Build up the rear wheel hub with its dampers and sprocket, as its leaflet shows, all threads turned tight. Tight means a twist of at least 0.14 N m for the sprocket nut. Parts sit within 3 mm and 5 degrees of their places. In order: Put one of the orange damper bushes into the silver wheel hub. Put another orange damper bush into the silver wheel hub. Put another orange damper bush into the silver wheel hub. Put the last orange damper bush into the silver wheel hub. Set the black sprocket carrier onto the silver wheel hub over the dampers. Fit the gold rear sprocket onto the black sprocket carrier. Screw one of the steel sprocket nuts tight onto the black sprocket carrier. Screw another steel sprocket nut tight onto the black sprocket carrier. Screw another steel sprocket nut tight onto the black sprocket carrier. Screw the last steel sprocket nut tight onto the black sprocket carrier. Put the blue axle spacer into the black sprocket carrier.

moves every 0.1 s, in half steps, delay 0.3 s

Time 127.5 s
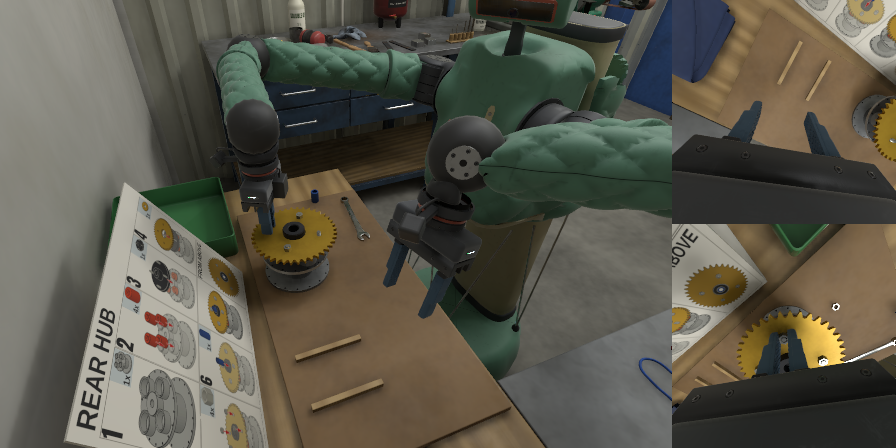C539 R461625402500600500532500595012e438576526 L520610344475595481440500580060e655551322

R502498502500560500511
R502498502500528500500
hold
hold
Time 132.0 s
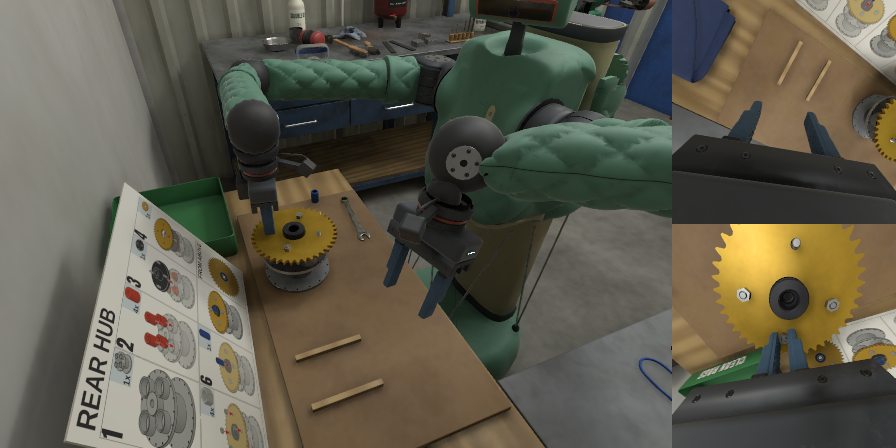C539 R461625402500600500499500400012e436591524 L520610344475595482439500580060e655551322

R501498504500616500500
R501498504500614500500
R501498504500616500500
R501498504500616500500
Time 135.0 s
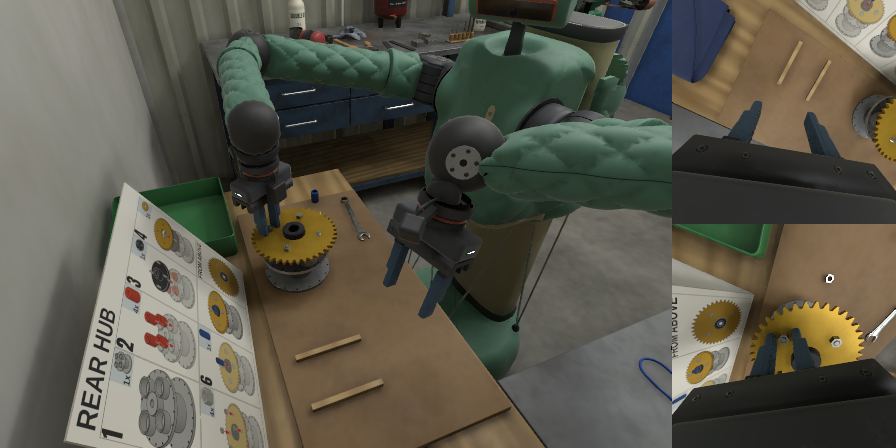C539 R461625402500600500559500581022e438575527 L520610344475595482440500580060e655551322

R509486559500418500500
R509490574500406500500
R511492581500400500500
R511492581500398500500
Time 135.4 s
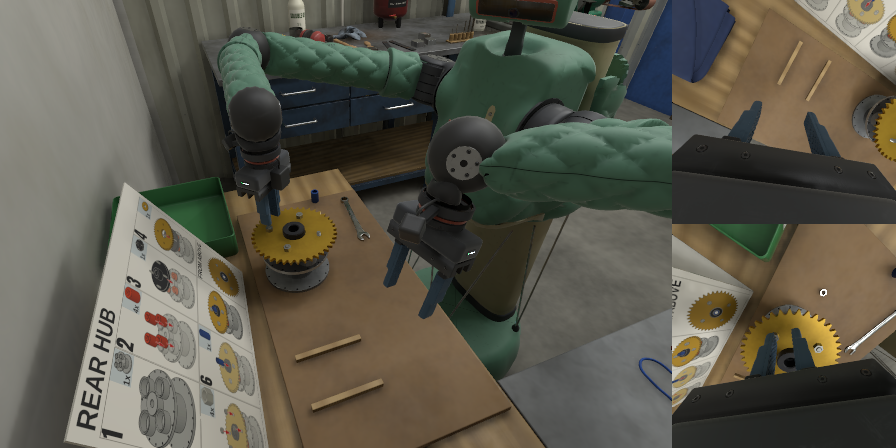C539 R462621409500600500527500596022e437575533 L520610344475595482440500580060e655551322

R512496575502398500500
R510508565502398500500e494530544
R507530548500398500500e494538534
R503550528500400500500e493550518
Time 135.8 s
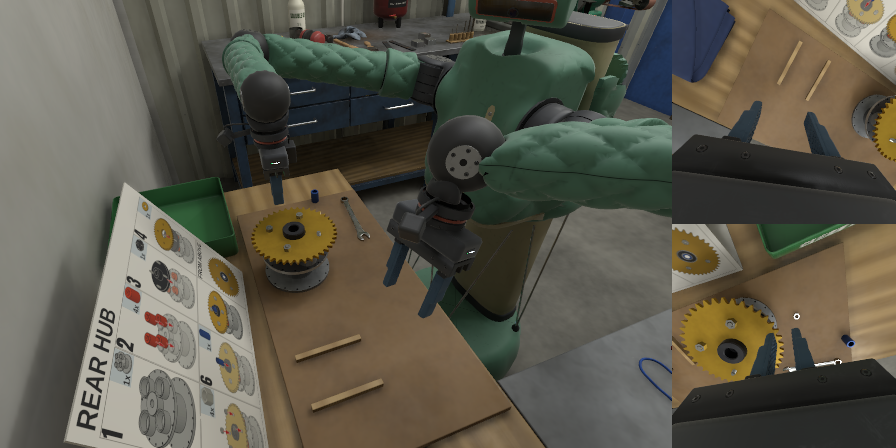C539 R464620425499600500457500590022e435580547 L520610344475595481440500580060e655551322

R503566514502398500500e492558503
R501574506502400500500e493558497
R502566502500416498500
R503550504500446498500
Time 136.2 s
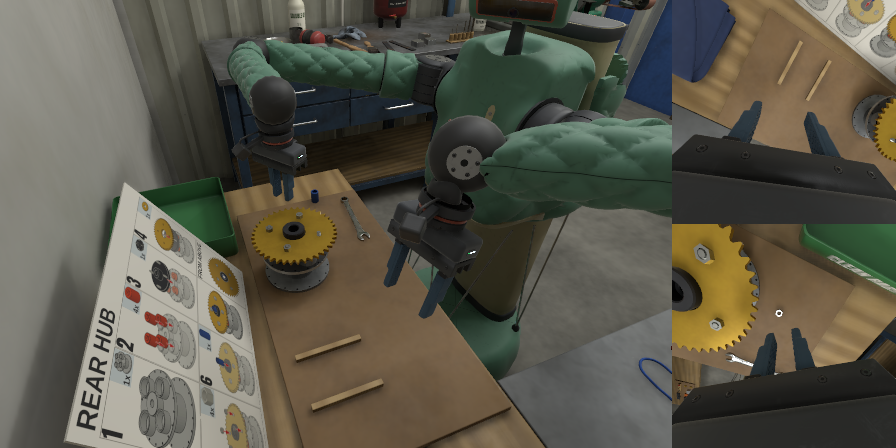C539 R465630431499600500408499539022e434588553 L520610344475595482439500580060e655551322

R503530504500472500500
hold
R500500502498498500500
hold
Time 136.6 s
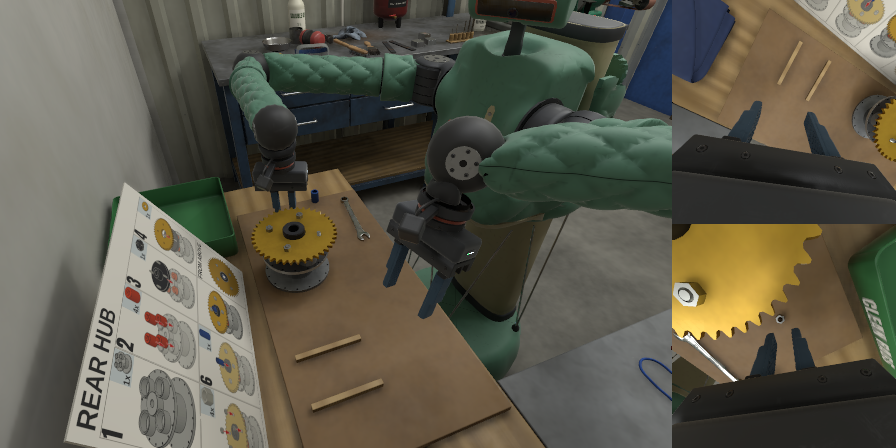C539 R465641431500600500400500497022e433596553 L520610344475595482440500580060e655551322

hold
R500496502
hold
R502502500
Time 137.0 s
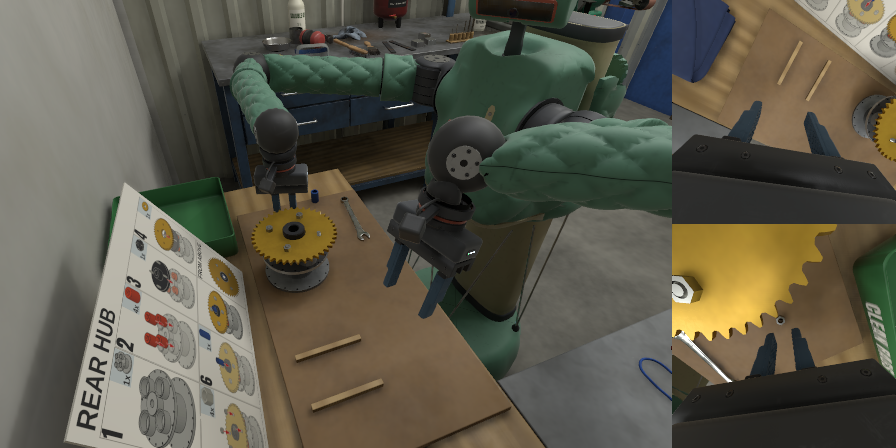C539 R465641431500600500400500496022e433596553 L520610344475595482440500580060e655551322

R503512495
R504524489
R506534487
R504536489
R504528497
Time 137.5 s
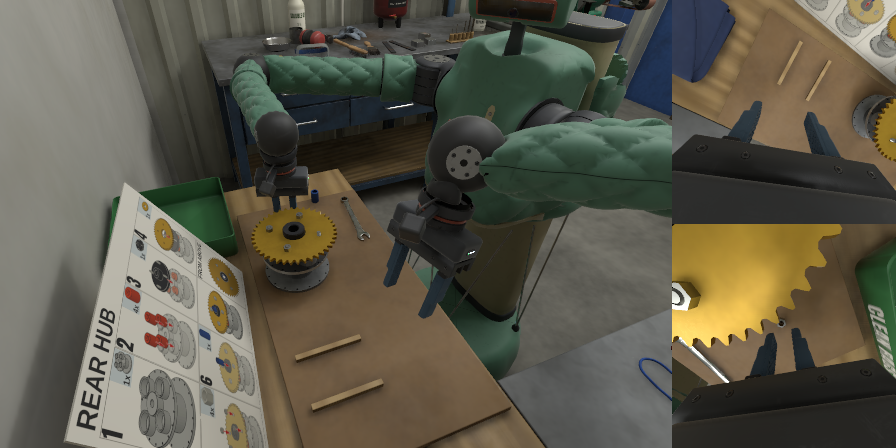C539 R465644430500600500400500497022e433598552 L520610344475595481439500580060e655551322

R500518502
hold
hold
R502496502500498500478
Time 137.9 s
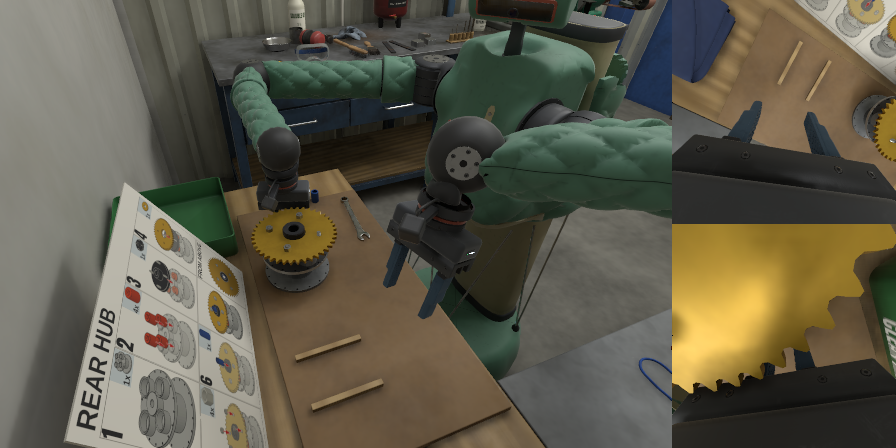C539 R466651428500600500400500497022e433601550 L520610344476595482440500580060e655551322

hold
R500498502500500500500
R501498504
hold
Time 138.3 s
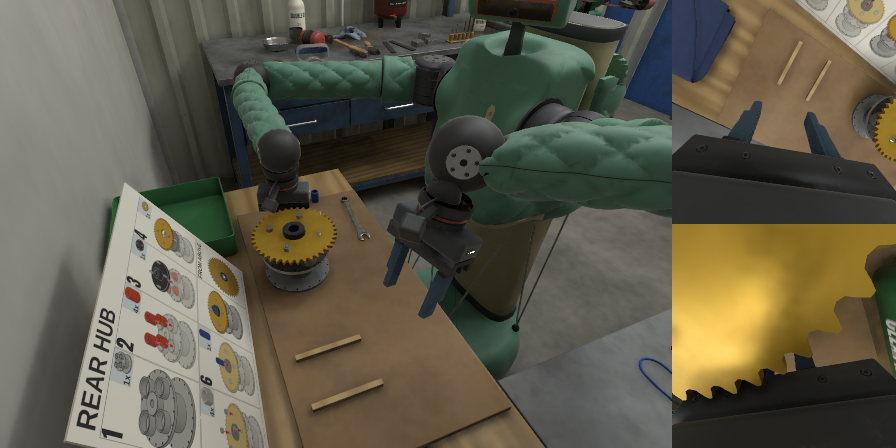C539 R466651428500600500400500496012e433601550 L520610344475595481440500580060e655551322

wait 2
R500482502
R500464502500496500500
R500438502500472500500
R502418502500446500500
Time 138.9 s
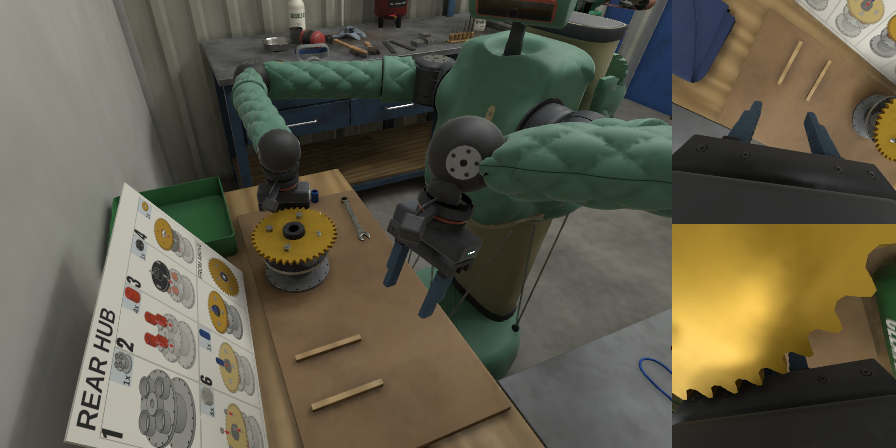C539 R466651428500600500400500496012e433601550 L520610344475595481440500580060e655551322

R502400502500428500500e502456489
R502394502500420500500e503456485
R508398490500412500500e505458471
R518414474500408500500
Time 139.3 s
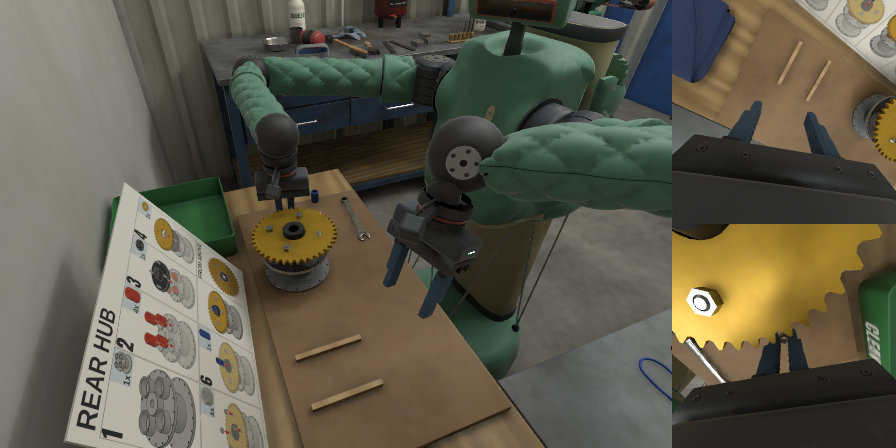C539 R466638428500600500404500471012e433594549 L520610344475595481439500580060e655551322

R537448448500410500500
R550478426500412500500
R561498412500410500500e512508388
R561502412500412500500e520474397
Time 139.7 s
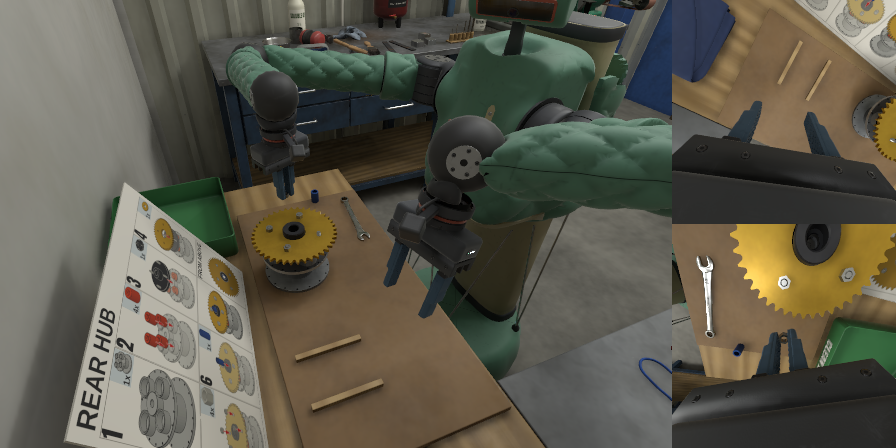C539 R468619425500600500439500421012e434586542 L520610344476595481439500580060e655551322

R557502421498418500500e522472409
R549502434498428500500e519492423
R531510458498450500500
R516514479498476500500
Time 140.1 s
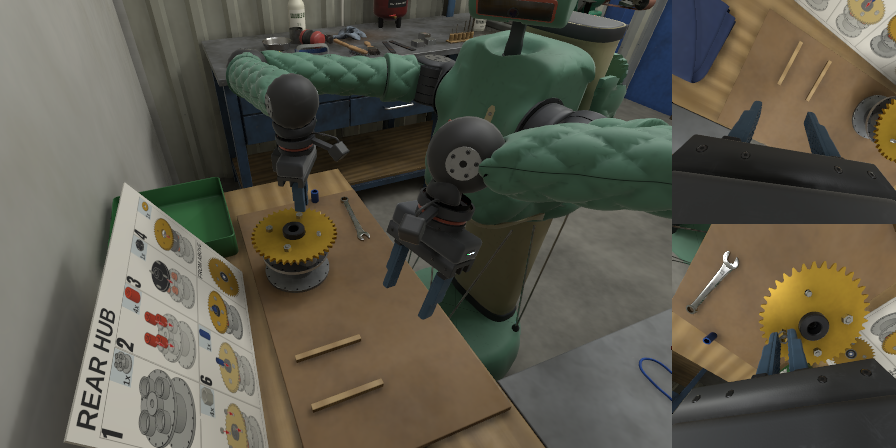C539 R480618406500600501497501400012e438582521 L519610344476595482439500580060e655551322

R503510495500492498500
R502502502
R503498504500500500500
hold
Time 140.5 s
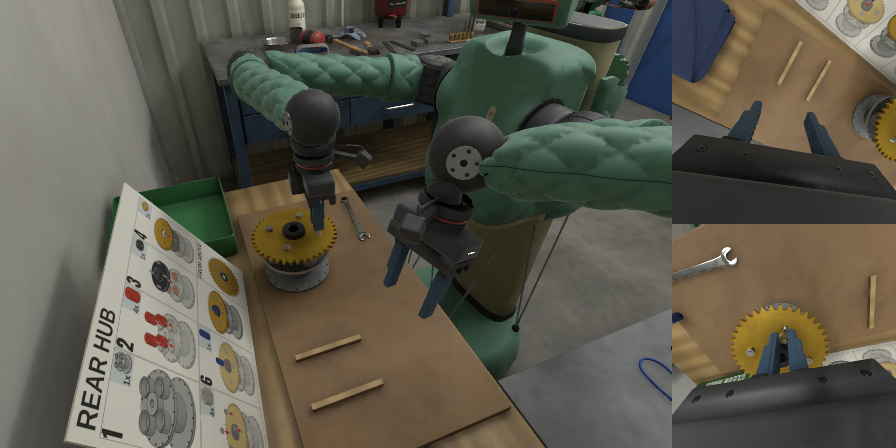C539 R486621398500600500527500404012e439584514 L520610344476595481440500580060e655551322

hold
hold
hold
hold
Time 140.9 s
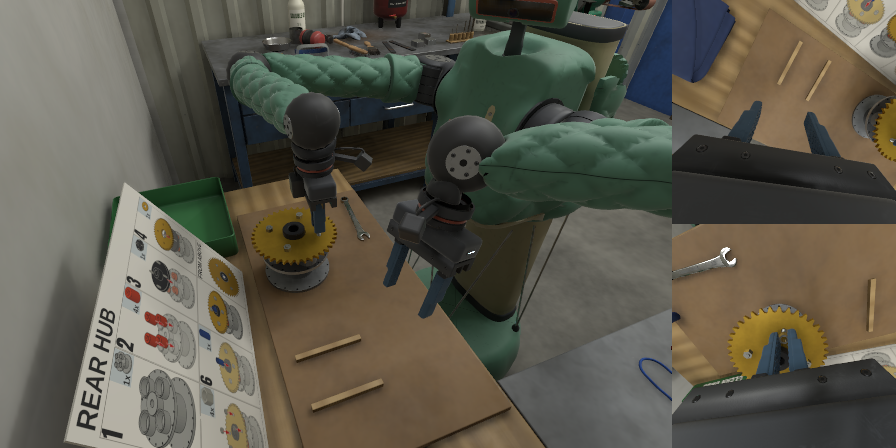C539 R486621398500600500528500404012e439584514 L520610344475595481439500580060e655551322

R500504502
R500510502
R500514502
R501514504
hold
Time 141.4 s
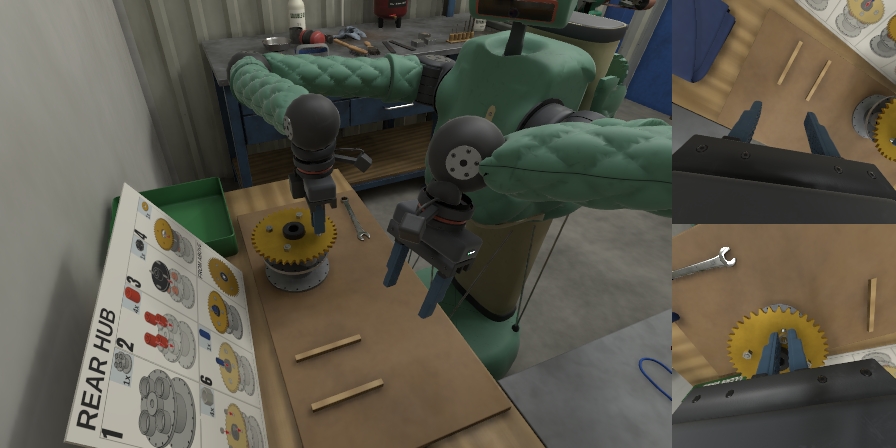C539 R486623398500600500528500404012e439585514 L520610344475595481439500580060e655551322

hold
hold
R500500502500546500500
R500500502500592500500
R500500502500614500500
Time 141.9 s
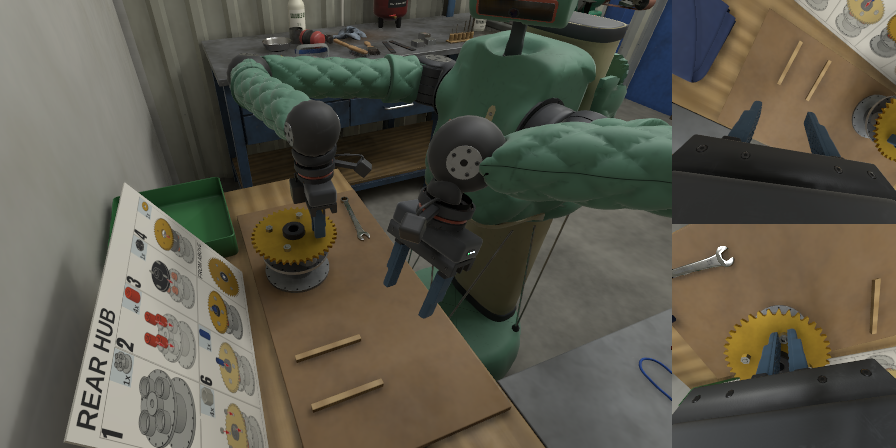C539 R486624398500600500528500404012e439586514 L520610344475595481439500580060e655551322

R500500502500616502500
R499500504500618502500e504478499
R499500504500620502500
R501500504500618502500
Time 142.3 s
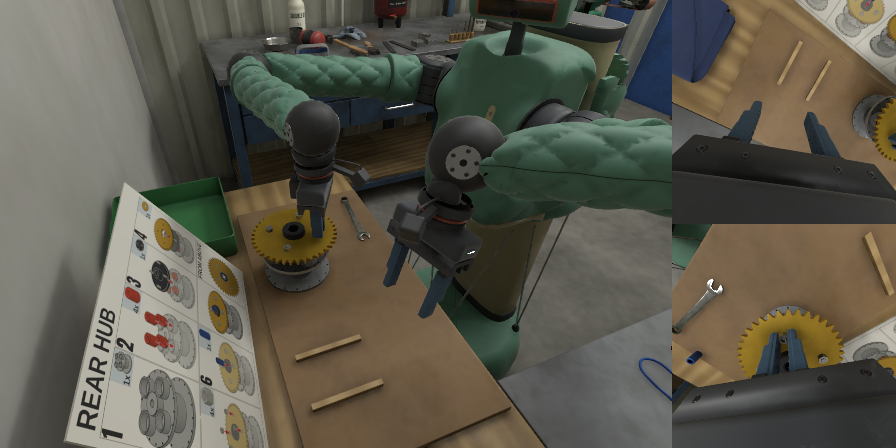C539 R486624398501600500468500405012e439583515 L520610344475595481440500580060e655551322

R501500504500618500500
R501500504500616500500
R501500504500620502500
R501500504500618500500e507474495
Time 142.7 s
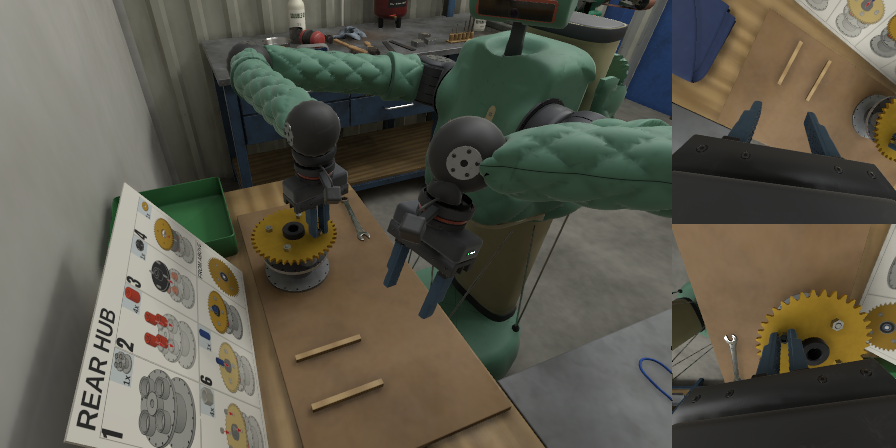C539 R486624398500600500408500460012e440578516 L520610344475595481439500580060e655551322

R501500504500618500500
R501500504500616500500
R501500504500620500500
R501500504502620500500
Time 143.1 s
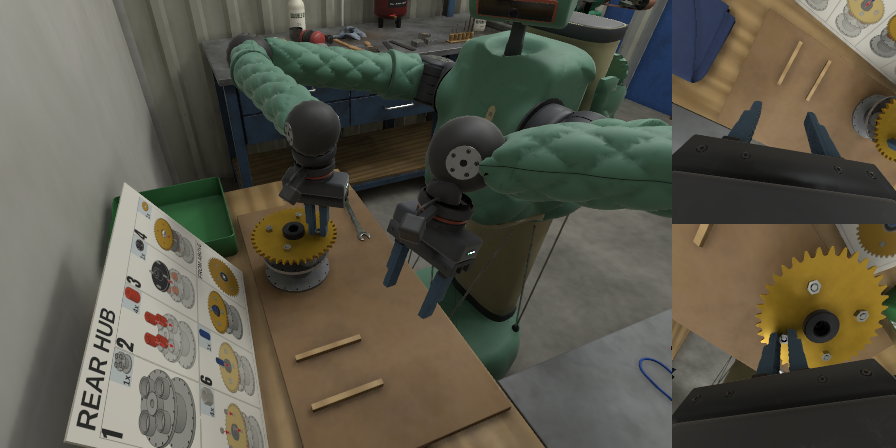C539 R486624398500600500409500541012e441572517 L520610344475595481440500580060e655551322

R503500504502618500500e511470492
R503500504500616500500
R502500502500618500500
R502500502500618500500
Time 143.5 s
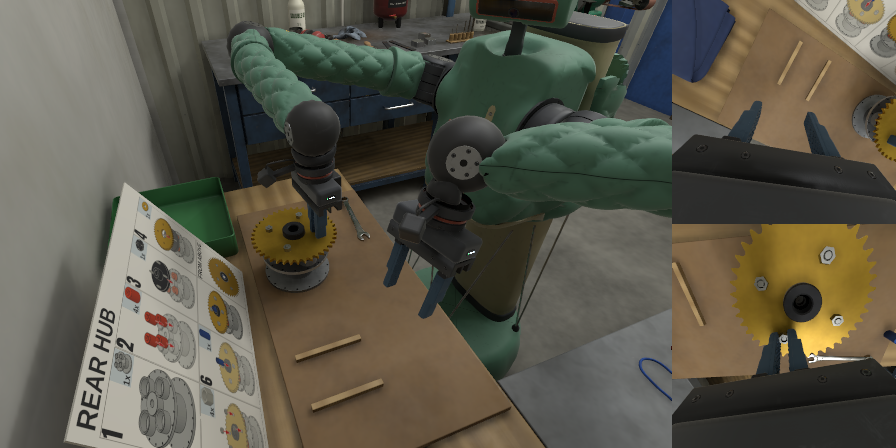C539 R486624398500600500469500595012e443565517 L520610344475595481439500580060e655551322

R502498502500612500500
R501498504500582500500
R500498502500546500511
hold
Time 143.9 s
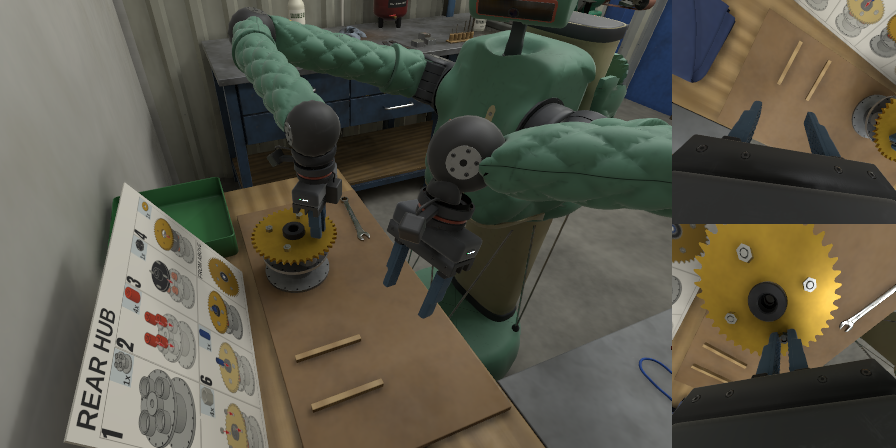C539 R486625398500600500549500587012e445558518 L520610344475595481440500580060e655551322

R500498502500506500500
hold
R503496504500492500500
R503496504500454500500e496518491
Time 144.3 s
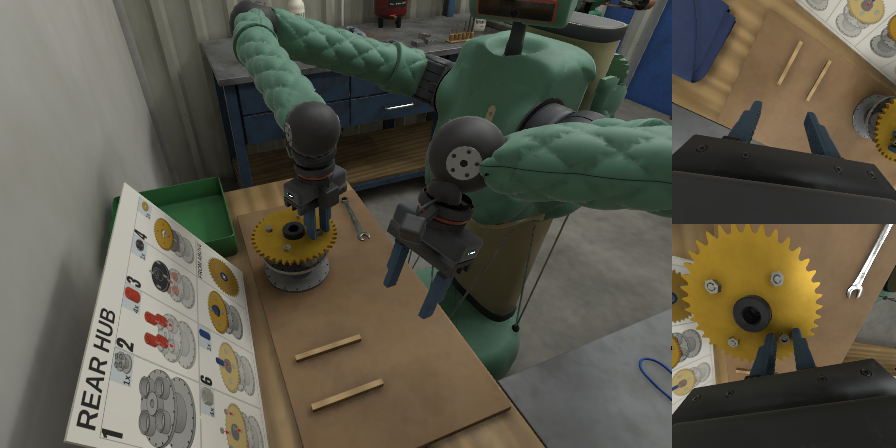C539 R486625398500600500573500568023e446556518 L520610344475595482439500580060e655551322

R501498504500412500500
R500498502500386500500
R500498502500382500500
R500498502500384500500
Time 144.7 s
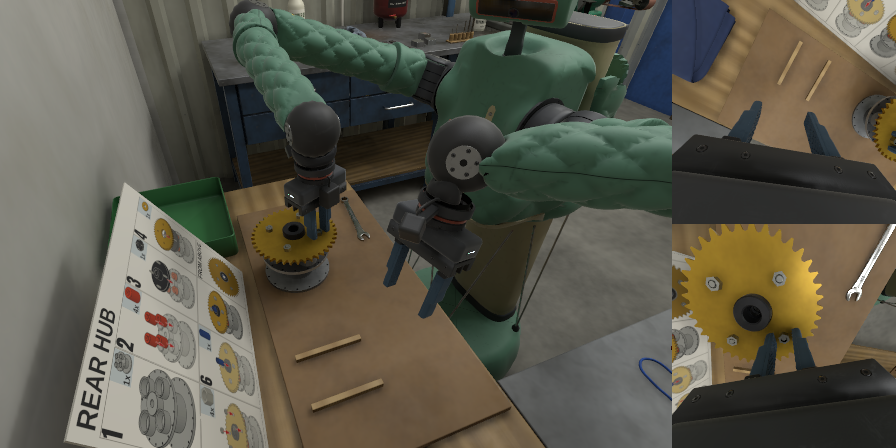C539 R486625398500600500558500582023e445558518 L520610344475595481439500580060e655551322

R501496504500384500500
R503496504500382500500e492536489
R503496504498382500500
R500498502498382500500
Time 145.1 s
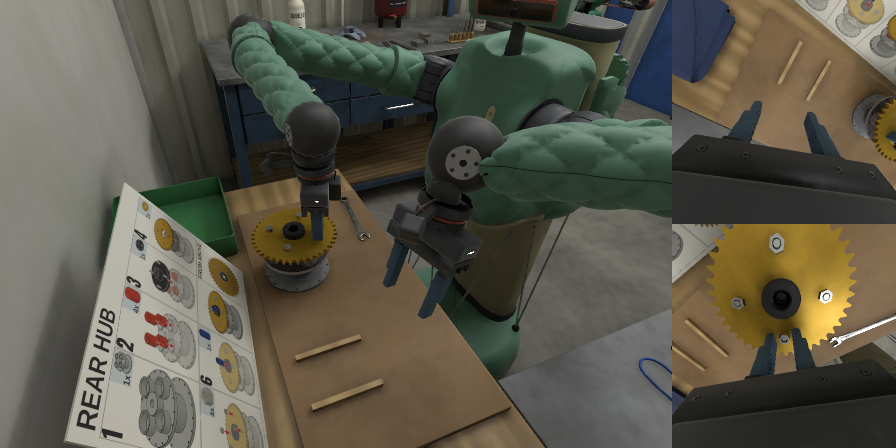C539 R485625398500600500479500598023e443567517 L520610344476595482440500580060e655551322

R500498502500384500500
R500498502500382500500
R503496504500382500500
R501498504500382500500e496530491
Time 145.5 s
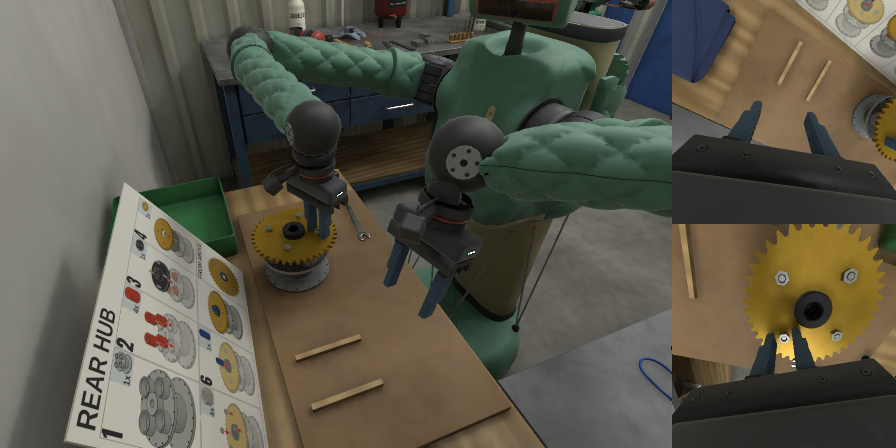C539 R486625398500600500414500550023e441573516 L520610344475595481439500580060e655551322

R500496502500382500500
R500498502500382500500
R503498504500384500500
R503496504500382500500
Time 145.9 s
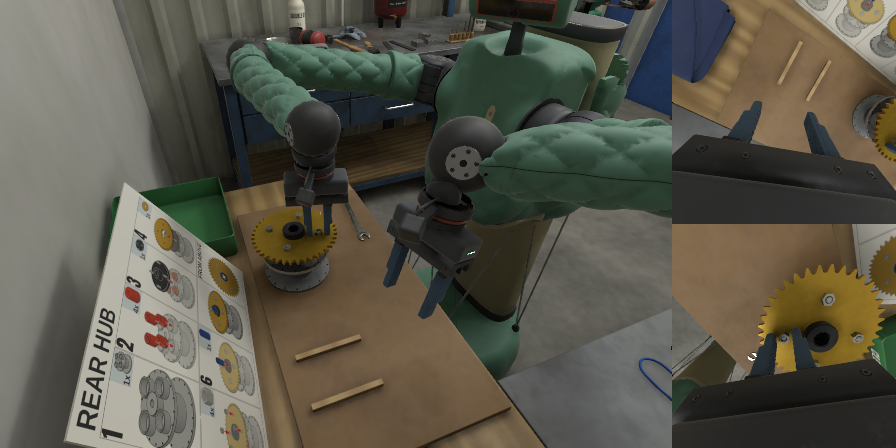C539 R486624398500600500405500470023e440578516 L520610344476595482439500580060e655551322

R501498504500384500500e500524488
R500498502500382500500
R500496502500382500500
R502496502500382500500
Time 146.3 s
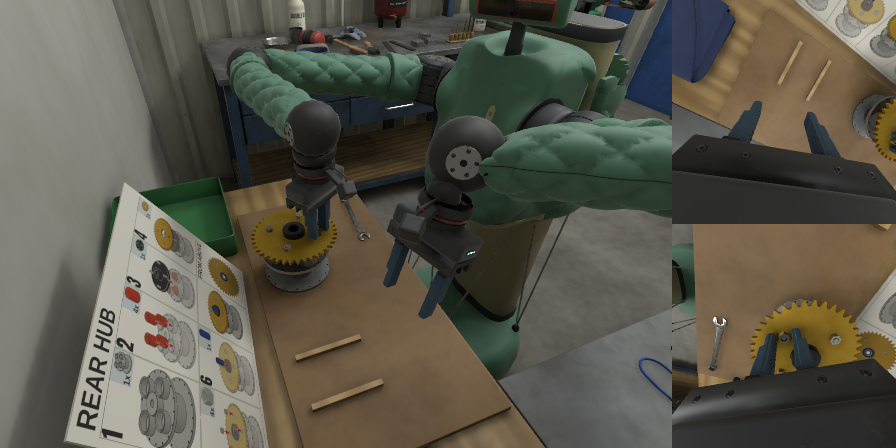C539 R486625398500600500458500409023e439583515 L520610344475595482439500580060e655551322

R501498504500384500500
R501498504500384500500
R501498504500384500500
R502496502500388500477e502518487
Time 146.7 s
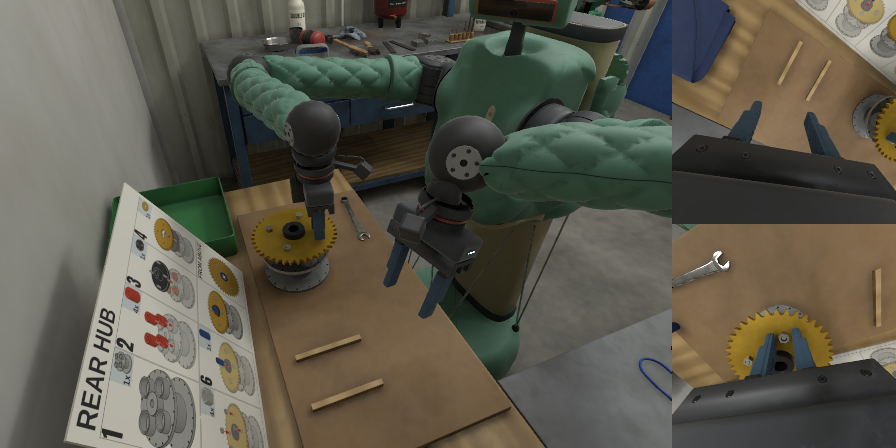C539 R486624398500600500540500408023e439588514 L520610344475595481439500580060e655551322

R502496502500422500500
R500496502500464500500
hold
R501498504500504500500
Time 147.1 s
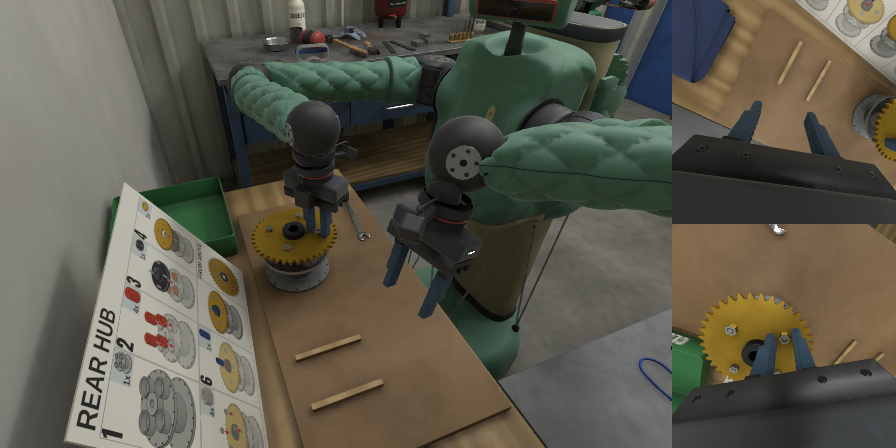C539 R486624398500600500593500464023e439591513 L520610344476595481439500580060e655551322

R501498504500538500500
R501498504500580500500
R501498504500608500500
R501498504500614500500e503484495
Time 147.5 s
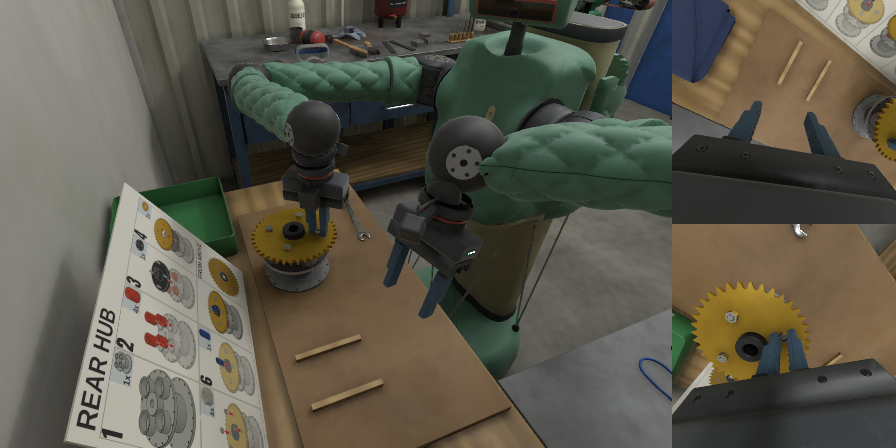C539 R486624398500600500595500468012e439591513 L520610344475595482439500580060e655551322

R501498504500616500500
R500498502500614500500
R500498502500616500500
R500498502500616500500
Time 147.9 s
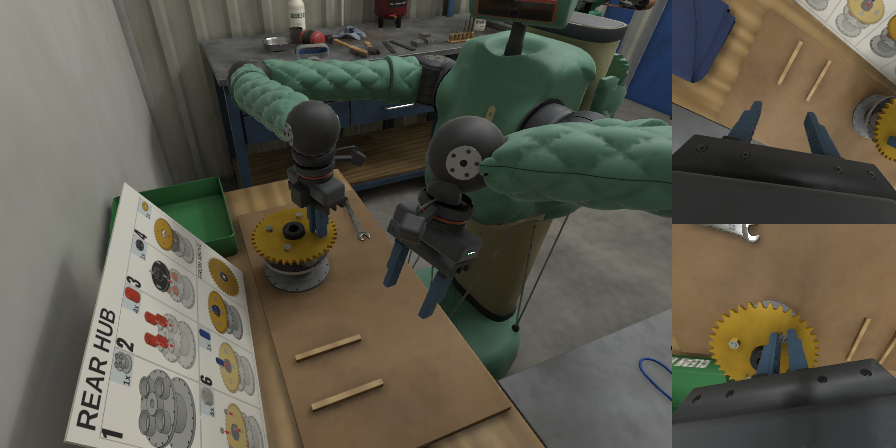C539 R486624398500600500549500413012e439587514 L520610344475595481439500580060e655551322

R501498504500616500500
R501498504500616500500e504478499
R500498502500616500500
R500498502500614502500
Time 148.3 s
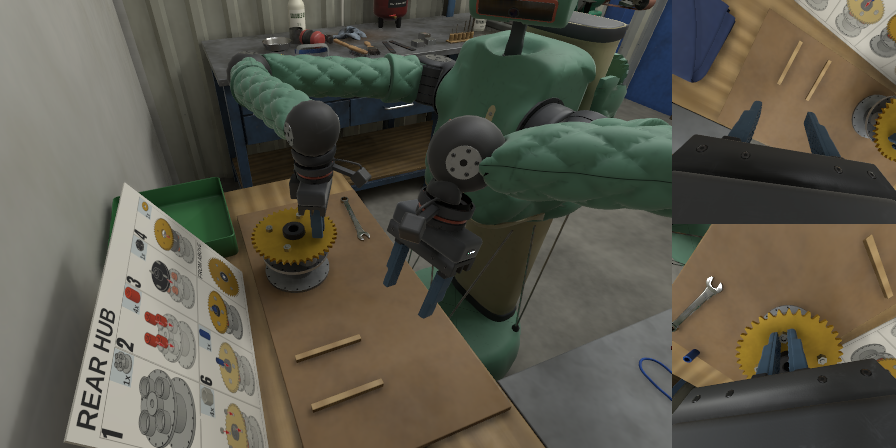C539 R486624398500600500470500405012e439584515 L520610344475595481440500580060e655551322

R500498502500616500500
R500498502500618500500
R501498504500616500500
R501498504500614500500e507476495
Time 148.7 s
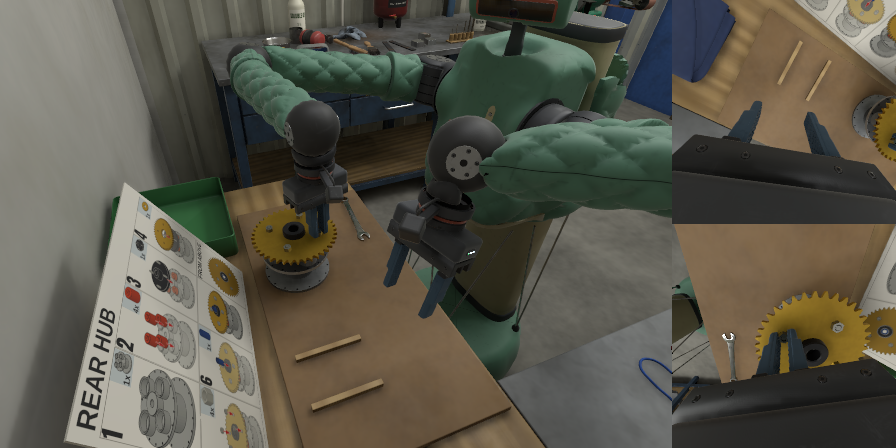C539 R486624398500600500410500457012e440578516 L520610344475595481440500580060e655551322

R501498504500616500500
R500498502500616500500
R500498502502614500500
R501498504500616500500
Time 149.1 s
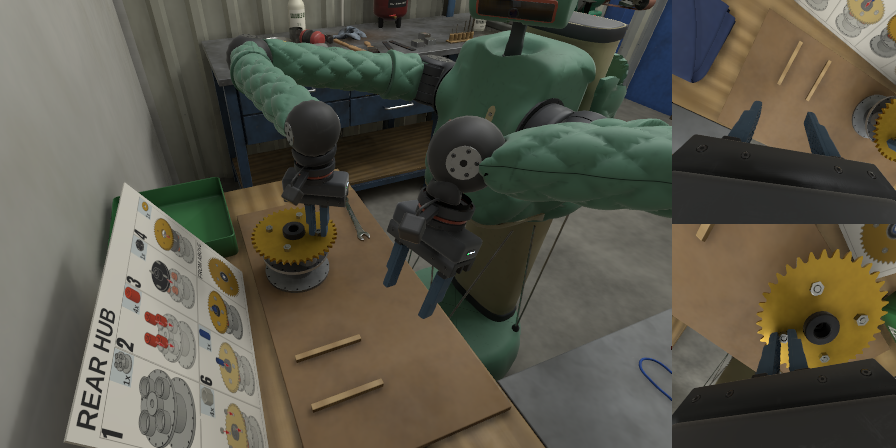C539 R486625398500600500407500537012e441572517 L520610344476595482439500580060e655551322

R501498504500616500500e509470494
R501498504500618500500
R500498502500620500500
R500498502502620500500
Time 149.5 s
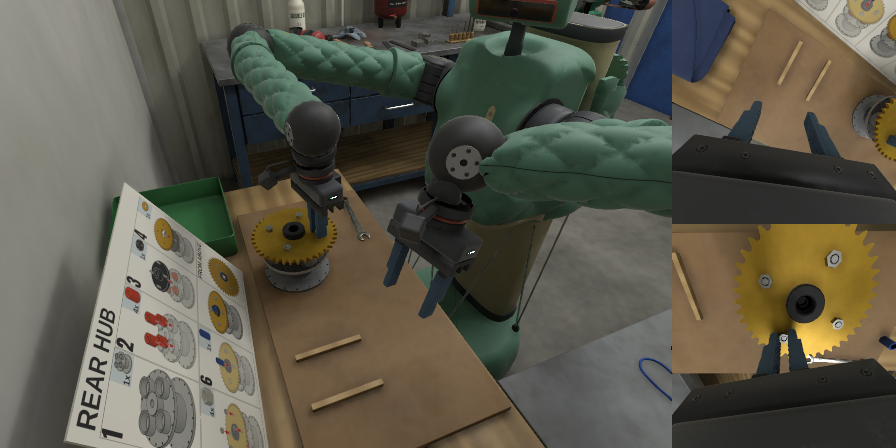C539 R486625398500600500463500593012e443566517 L520610344475595481440500580060e655551322

R500498502500616500500
R500498502500588500500
R501498504500554500511
R501498504500522500500
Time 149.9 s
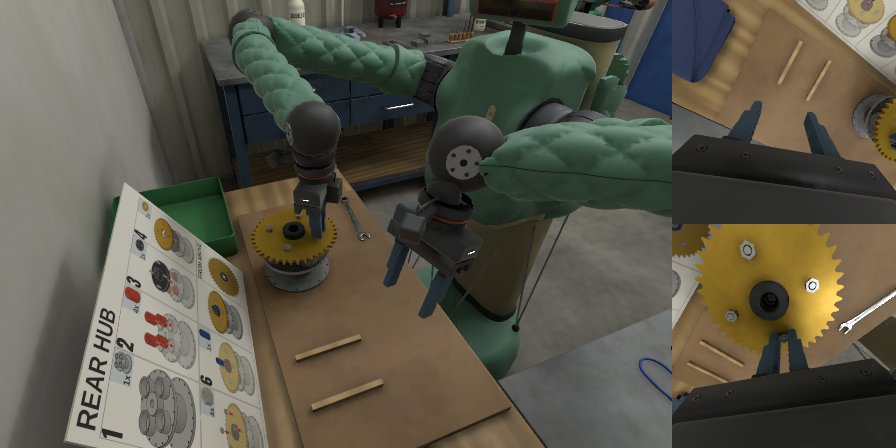C539 R486625398500600500545500589012e445559518 L520610344475595481439500580060e655551322

hold
hold
R500496502500500500500
hold
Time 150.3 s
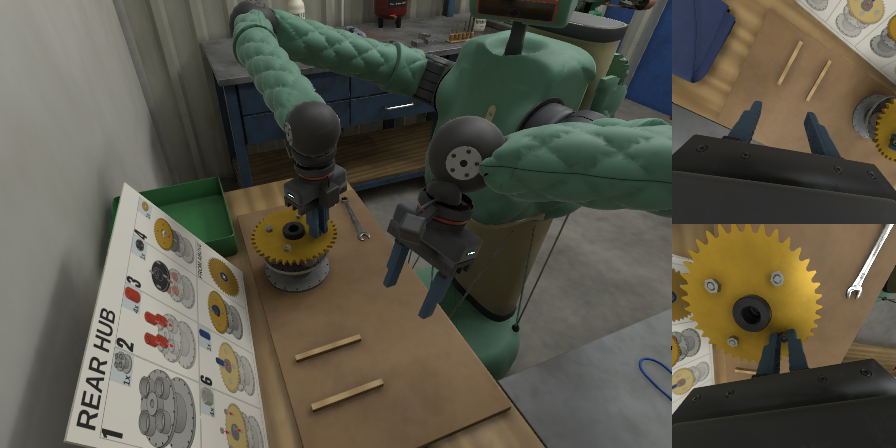C539 R486625398500600500573500568023e446557518 L520610344476595482439500580060e655551322

hold
hold
R501496504500454500500
R501496504500408500500e492532489
R501498504500382500500
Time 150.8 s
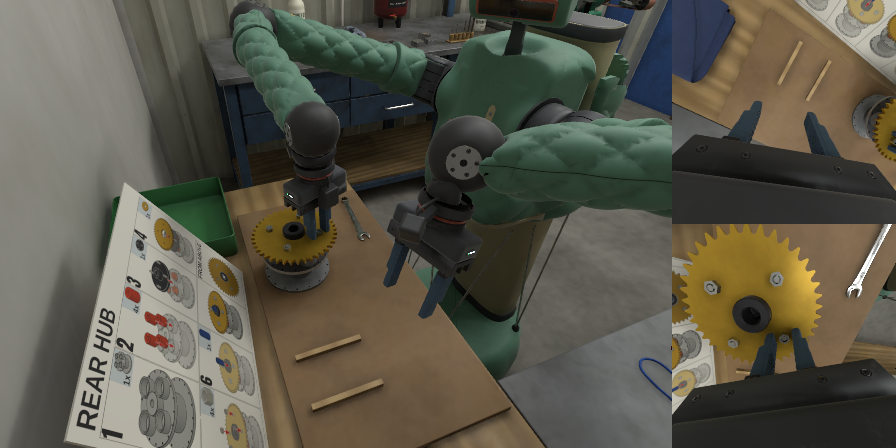C539 R486625398500600500573500568023e446557518 L520610344475595482440500580060e655551322

R502498502500382500500
R502498502500384500500
R500498502500382500500
R501498504498384500500
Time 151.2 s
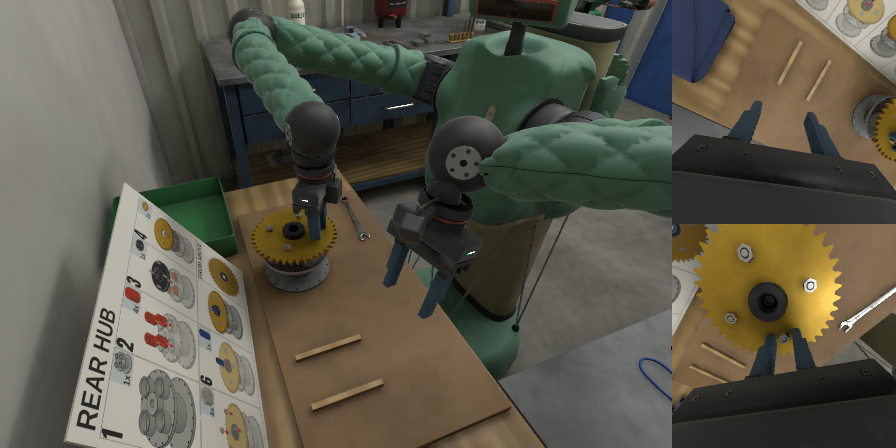C539 R486625398500600500510500600023e444563517 L520610344476595481440500580060e655551322

R501498504498384500500
R501498504500384500500e494532491
R500498502500382500500
R502496502500382500500
